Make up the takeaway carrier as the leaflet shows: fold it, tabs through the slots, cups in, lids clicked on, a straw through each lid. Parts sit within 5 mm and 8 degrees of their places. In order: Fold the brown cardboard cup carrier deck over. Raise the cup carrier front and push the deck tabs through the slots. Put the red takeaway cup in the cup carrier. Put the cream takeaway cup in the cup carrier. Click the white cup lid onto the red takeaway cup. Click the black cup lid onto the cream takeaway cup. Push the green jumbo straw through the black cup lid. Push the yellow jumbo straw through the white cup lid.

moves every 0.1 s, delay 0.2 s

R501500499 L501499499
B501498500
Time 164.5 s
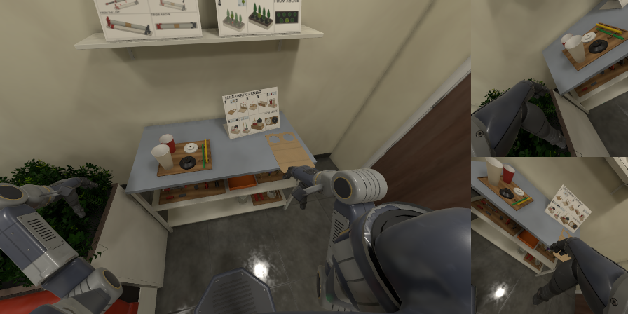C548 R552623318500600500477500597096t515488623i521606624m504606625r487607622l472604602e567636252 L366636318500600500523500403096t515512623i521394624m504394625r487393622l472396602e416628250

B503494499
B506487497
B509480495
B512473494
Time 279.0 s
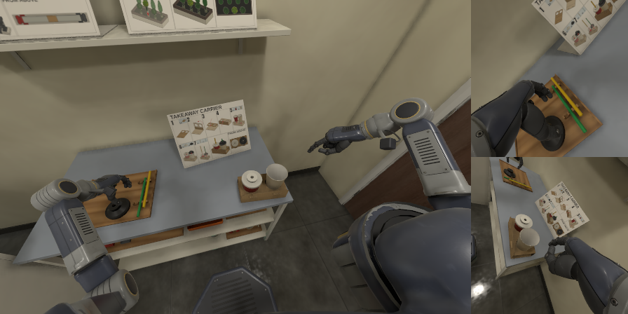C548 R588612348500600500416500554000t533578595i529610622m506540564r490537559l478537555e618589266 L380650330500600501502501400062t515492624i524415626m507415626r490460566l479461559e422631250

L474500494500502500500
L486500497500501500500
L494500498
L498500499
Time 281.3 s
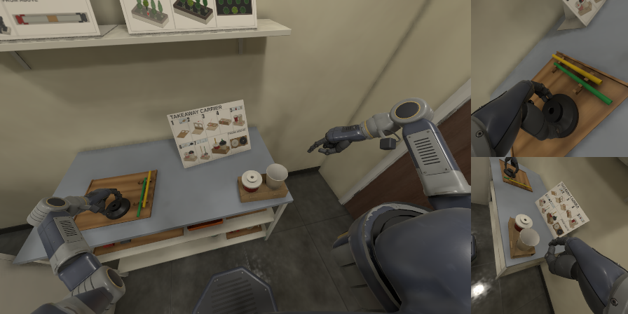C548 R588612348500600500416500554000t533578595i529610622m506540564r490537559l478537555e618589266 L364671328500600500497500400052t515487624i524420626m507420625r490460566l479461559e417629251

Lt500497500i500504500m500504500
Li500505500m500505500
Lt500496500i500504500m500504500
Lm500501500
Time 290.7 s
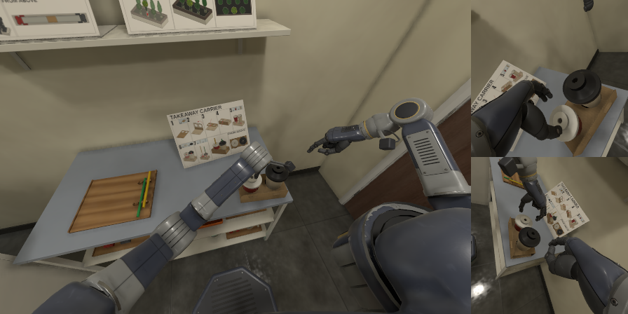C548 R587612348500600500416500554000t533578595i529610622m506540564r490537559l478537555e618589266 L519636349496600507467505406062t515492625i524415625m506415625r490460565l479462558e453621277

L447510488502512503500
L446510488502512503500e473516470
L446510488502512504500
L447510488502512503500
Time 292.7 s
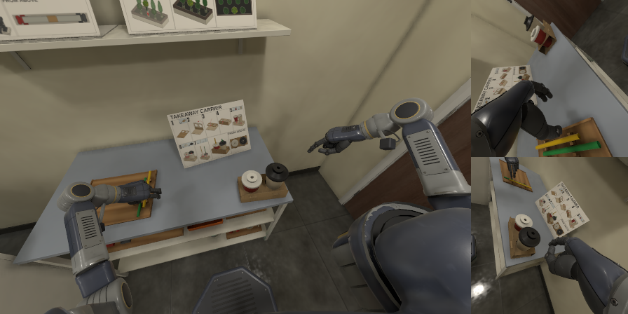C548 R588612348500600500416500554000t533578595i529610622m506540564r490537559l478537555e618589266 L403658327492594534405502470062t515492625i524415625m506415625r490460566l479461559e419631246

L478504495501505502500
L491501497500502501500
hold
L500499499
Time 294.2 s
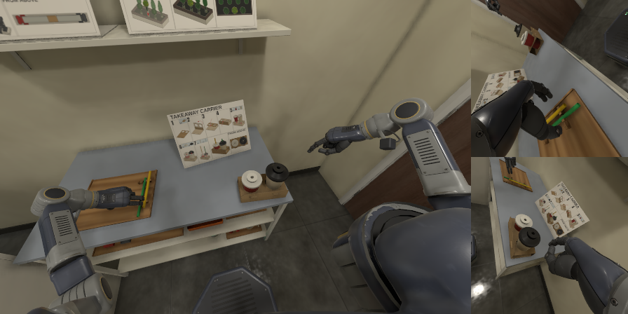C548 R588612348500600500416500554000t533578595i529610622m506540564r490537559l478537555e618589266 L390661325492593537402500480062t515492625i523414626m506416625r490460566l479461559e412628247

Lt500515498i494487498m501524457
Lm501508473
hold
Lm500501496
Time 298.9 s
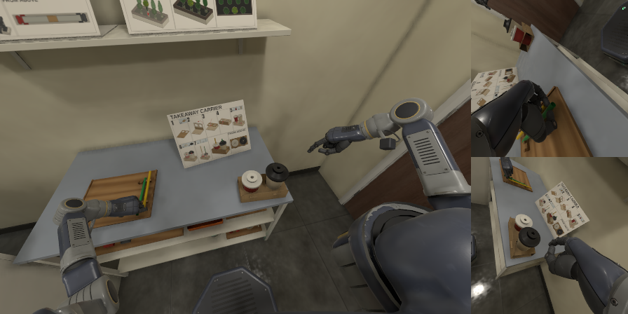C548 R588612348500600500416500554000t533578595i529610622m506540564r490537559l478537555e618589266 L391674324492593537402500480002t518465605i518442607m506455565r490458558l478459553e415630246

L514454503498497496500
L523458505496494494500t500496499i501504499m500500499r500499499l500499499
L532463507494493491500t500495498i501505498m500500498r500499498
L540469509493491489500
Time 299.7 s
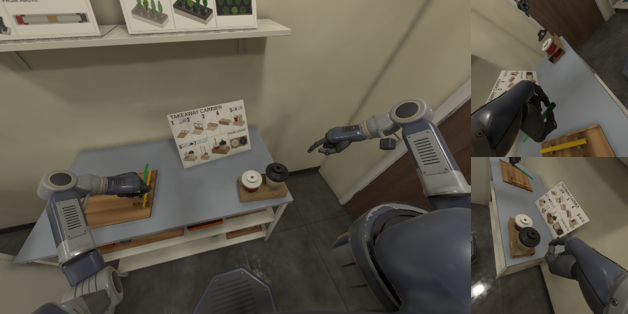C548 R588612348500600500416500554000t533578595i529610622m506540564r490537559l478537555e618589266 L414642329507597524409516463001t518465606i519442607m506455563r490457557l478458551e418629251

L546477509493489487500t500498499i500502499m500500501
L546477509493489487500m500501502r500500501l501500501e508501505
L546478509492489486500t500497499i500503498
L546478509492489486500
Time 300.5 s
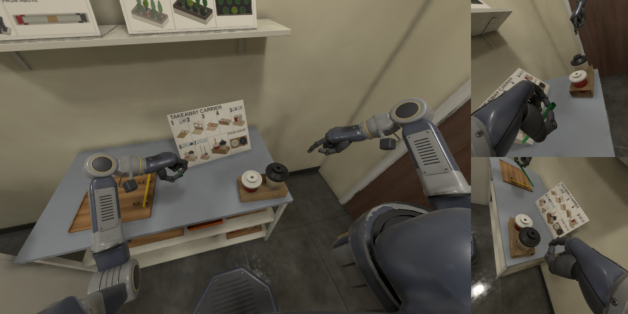C548 R588612348500600500416500554000t533578595i529610622m506540564r490537559l478537555e618589266 L456622337538592507436532430001t518465606i518442607m506456564r490457557l478458552e427630257

L543480508493490488500i501506497
L526487504496494492500i501505497
Lt501494497i501506497m500500499
Lt501495498i501505498
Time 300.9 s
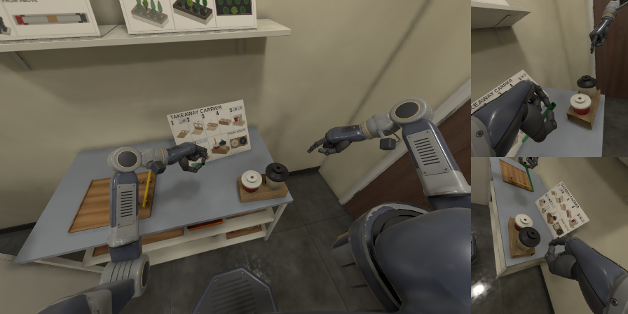C548 R588612348500600500416500554000t533578595i529610622m506540564r490537559l478537555e618589266 L476613341553585504453534419001t518465606i519442607m506455563r490457557l478458551e431630260

Lt500497499i500503499
Lt500498499i500502499m500500501l500500501
Lm500501502r500500501
L511495501498497497500m500501503l501501502
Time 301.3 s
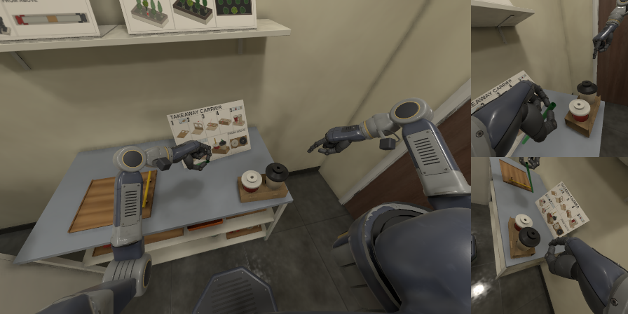C548 R588612348500600500416500554000t533578595i529610622m506540564r490537559l478537555e618589266 L476613341554584504454534418001t518465606i518442607m506455562r490457556l478458551e432630260

L529486505495493492500t500497499i501503498r500501501
L542480507493490489500
L546478508493489488500
L547478508493489487500t500496498i500504498
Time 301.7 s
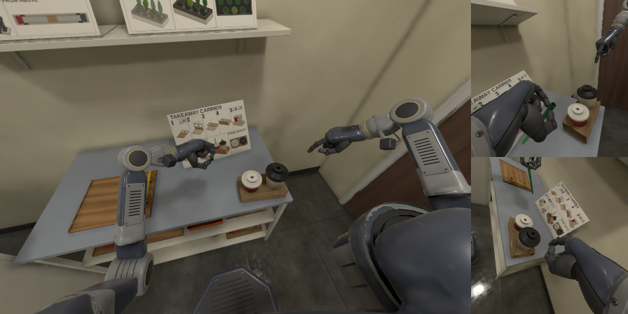C548 R588612348500600500416500554000t533578595i529610622m506540564r490537559l478537555e618589266 L485609342560580504462533413001t518465606i519442607m506456565r490458558l479459553e435629263

L546478508492489487500t500495498m500500499l500499499
L546479508492489487500i501505498m500499498r500499499
L546478508493488487500t500494497i501506497r500499498l500499499
L546478507493488487500t501493497
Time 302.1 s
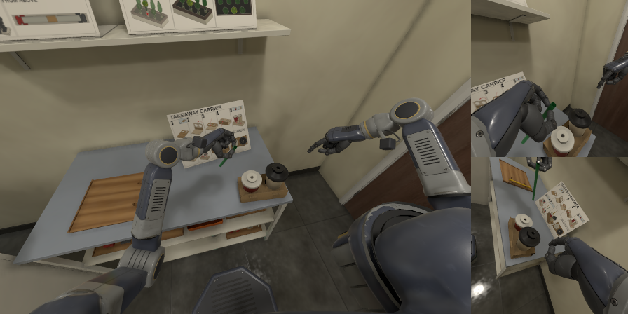C548 R588612348500600500416500554000t533578595i529610622m506540564r490537559l478537555e618589266 L506599346573568506483527405001t518465606i518442607m506456565r490458558l478459552e441627269

L546479507492489487500m500500499l500500499
L546479508492489487500
L546479508493489487500i501507496
L544482507493489487500
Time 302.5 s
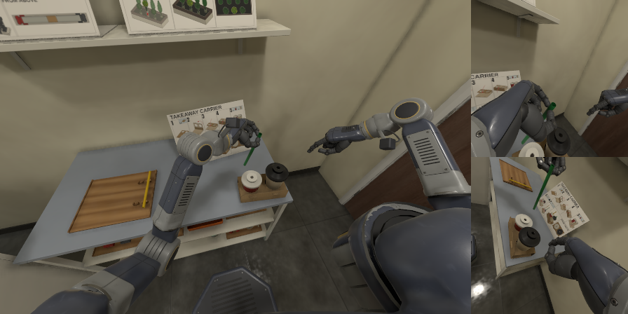C548 R587612348500600500416500554000t533578595i529610622m506540564r490537559l478537555e618589266 L527590350583554511503516401001t518465606i518442607m506455563r490457556l478458551e453622275

L542488506493489488500
L533497504494491490500
L519507502497495494500
L507511501499497497500t500494497i501506497
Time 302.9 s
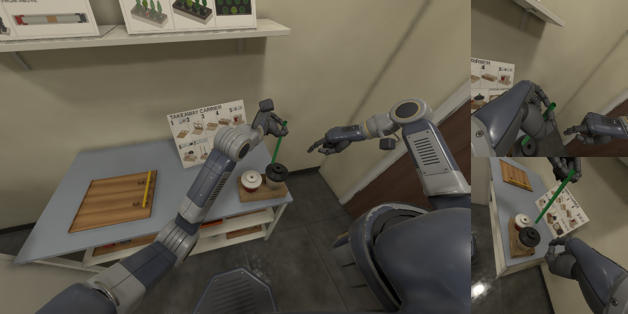C548 R587612348500600500416500554000t533578595i529610622m506540564r490537559l478537555e617589266 L547583354589541519520503402001t518465607i518442607m506455563r490457556l478459551e465618277

L501508500t500496498i501504498
L499504499t500497498i501503498m500500501r500500501l501500501
L499503498m500500502
Lr500501502l501501502
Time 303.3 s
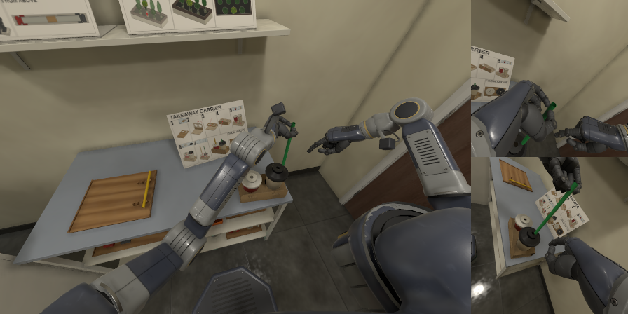C548 R587612348500600500416500554000t533578595i529610622m506540564r490537559l478537555e617589266 L550586355590537522524500403001t518465607i519442607m506455563r490457556l478459551e466619276

L499501498i500503499m500501502
L499501498
hold
L499500499
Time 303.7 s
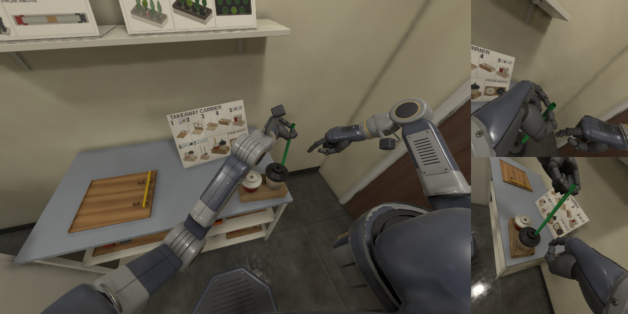C548 R587612348500600500416500554000t533578595i529610622m506540564r490537559l478537555e617589266 L550588355590537522523500403001t518465606i519442607m506456565r490458558l479459553e466619275

hold
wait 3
L499499498
L499498497
hold
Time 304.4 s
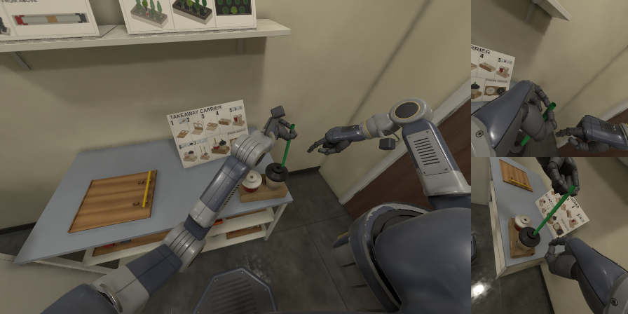C548 R587612348500600500416500554000t533578595i529610622m506540564r490537559l478537555e617589266 L550588355590537522523500403001t518465606i518442607m506456566r490458558l479460553e466619275

L499499498
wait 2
L497500497
L496501495
L496505495e495502499
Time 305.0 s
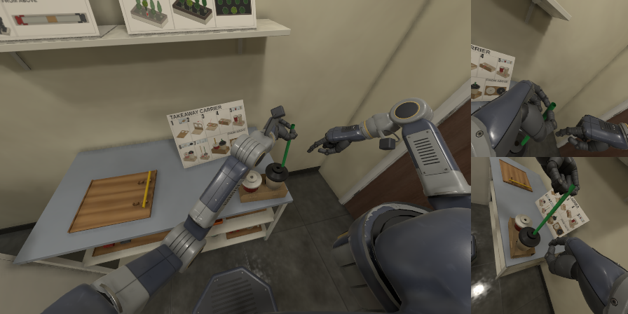C548 R587612348500600500416500554000t533578595i529610622m506540564r490537559l478537555e617589266 L550588355590537522523500403001t518465606i518442607m506456566r490458558l479460553e466620275

L498508497
hold
hold
L499499499
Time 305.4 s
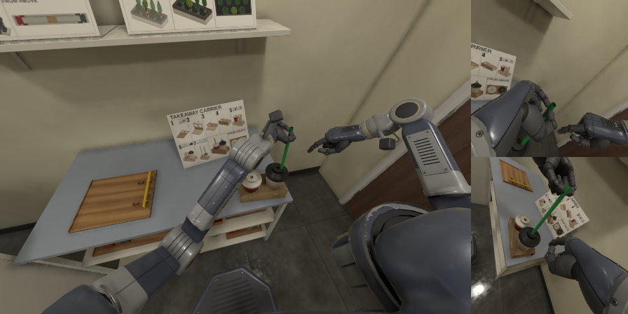C548 R587612348500600500416500554000t533578595i529610622m506540564r490537559l478537555e617589266 L549590353590537522523500403001t518465606i518442607m506456566r490458558l479460553e464621274

hold
L499499499
L499498500501500503500
L499498502502500506500
hold
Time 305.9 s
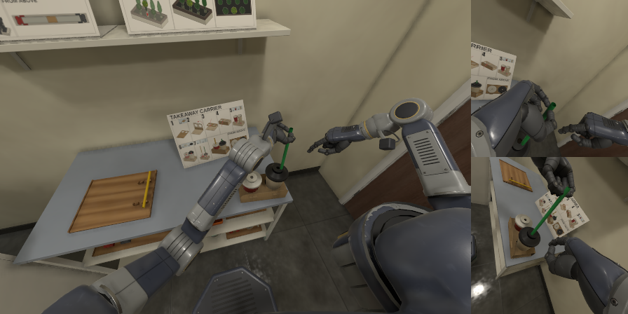C548 R587612348500600500416500554000t533578595i529610622m506540564r490537559l478537555e617589266 L549590354590539522523501403001t518465606i518442607m506456566r490458558l479460553e464621274

L500501500501500501500
hold
hold
hold
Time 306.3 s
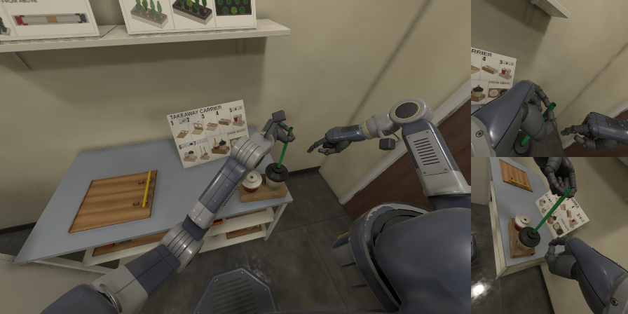C548 R587612348500600500416500554000t533578595i529610622m506540564r490537559l478537555e617589266 L549591355588542523523504403001t518465606i518442607m506456566r490458558l479460553e464620275

L499501499
L499503499
L499504499
L499504499
L499504499
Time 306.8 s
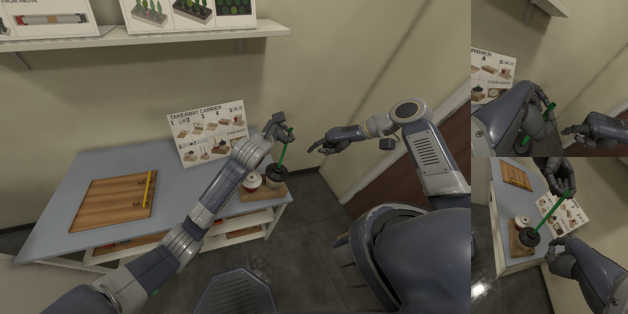C548 R587612348500600500416500554000t533578595i529610622m506540564r490537559l478537555e617589266 L549592355588542523523504403001t518465606i518442607m506456566r490458558l479460553e464621275

L499504498
hold
hold
hold
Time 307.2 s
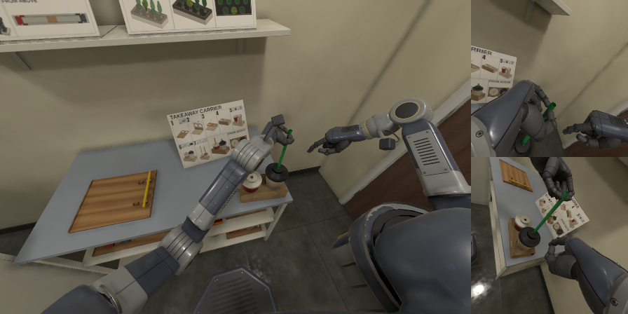C548 R587612348500600500416500554000t533578595i529610622m506540564r490537559l478537555e617589266 L549594355588542523523504403001t518465606i518442607m506456566r490458558l479460553e464621274

L499512499
L499527499
L499539498t500497499i501504498
L499543498i501503498
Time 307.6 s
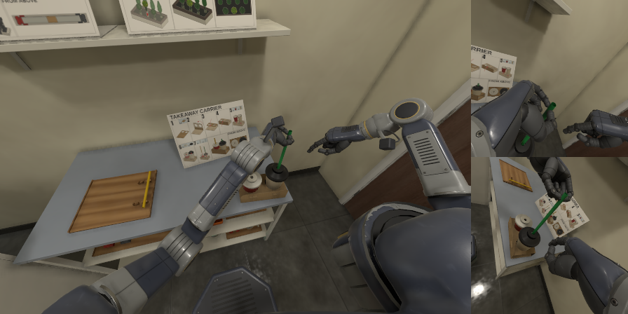C548 R587612348500600500416500554000t533578595i529610622m506540564r490537559l478537555e617589266 L549598355588542523523504403001t518465606i518442607m506456566r490458558l479460553e463623271

L499545498
L499544498
L499545498
L499544498501500500500
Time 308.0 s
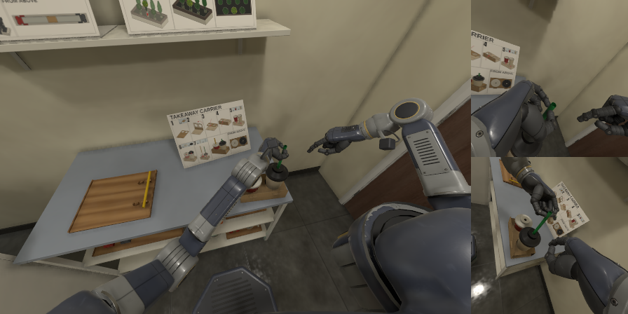C548 R587612348500600500416500554000t533578595i529610622m506540564r490537559l478537555e617589266 L549617355588542523523504403001t518465606i519442607m506456566r490458558l479460553e460629264

L499534498
L499523498
L499511498
hold
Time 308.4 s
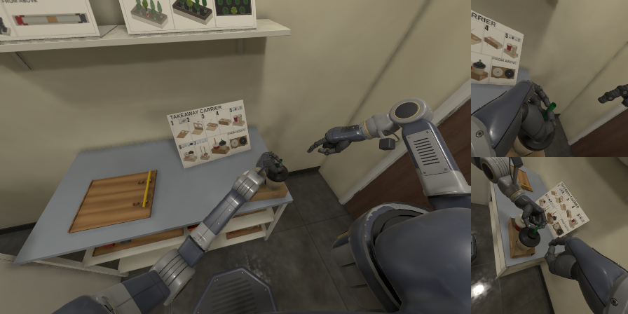C548 R587612348500600500416500554000t533578595i529610622m506540564r490537559l478537555e617589266 L549633354588541523523505403001t518465606i519442607m506456566r490458558l479460553e458631260

hold
L499501499t500498499i500502499
Lt499500500i500501500
Lt500502500i500498500
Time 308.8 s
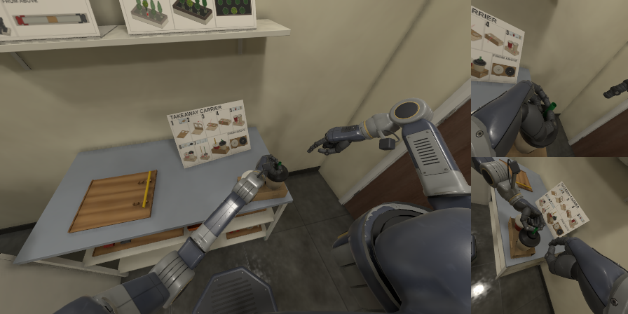C548 R587612348500600500416500554000t533578595i529610622m506540564r490537559l478537555e617589266 L549635354588541523523505403001t518465606i519442607m506456566r490458558l479460553e458631259

L499499499t500503500i500497500
L499497499t500506500i499493500m500500501r500500501l500500501
L498496498t499510500i498488501m500500505r500500503
L492492497t499509500m500500506r500500504l500501502
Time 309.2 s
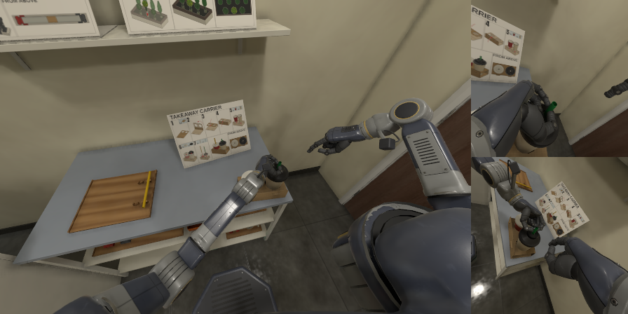C548 R587612348500600500416500554000t533578595i529610622m506540564r490537559l478537555e617589266 L549636354588542523523504403006t518468606i519439607m506456566r490458559l479460553e458631259

L484489495501501500500i499494500m500500505
L473488494501503502500m500500503l500500502
L465489493502505504500m500500502r500500502l500500502
L458491492503508505500
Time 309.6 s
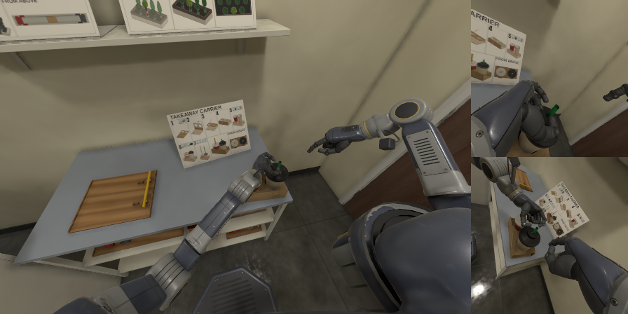C548 R587612348500600500416500554000t533578595i529610622m506540564r490537559l478537555e617589266 L542632353588543522522505402020t517477606i517429607m506456573r490458563l478460556e453632258

L455497492504510507500m500500501r500500502l500500502
L453502493505512509500r500501501
L452505493506513510500r500501501l500500502e474501494
L451506493507514510500r500501501
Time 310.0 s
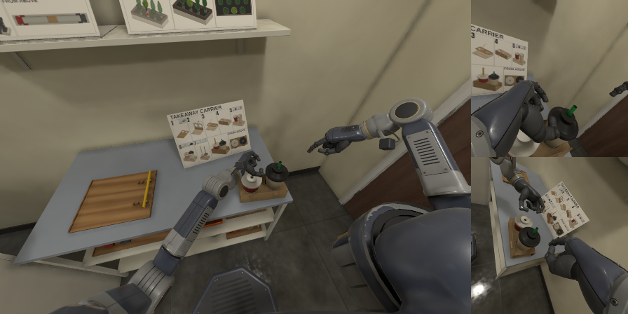C548 R587612348500600500416500554000t533578595i529610622m506540564r490537559l478537555e618589266 L523631350585551513507513401020t517477606i517429607m506456574r490459565l478460558e443634254

L451507493506514510500l501500501
L451507493506514511500
L451507493506514511500
L451508494506514511500
